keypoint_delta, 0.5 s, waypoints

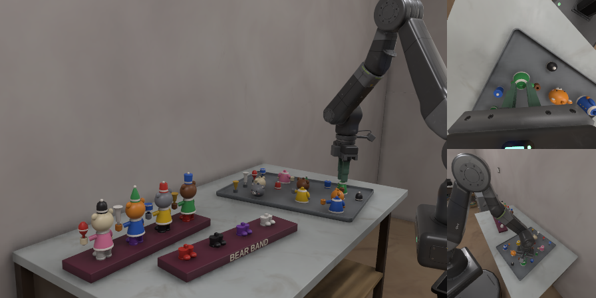R 425 395 1436, 0 100 0, 13 0 -99, 20. Base. Camera 458, 0 21 98, 100 -2 0

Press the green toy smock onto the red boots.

R500504500503500480498500520 B500500500
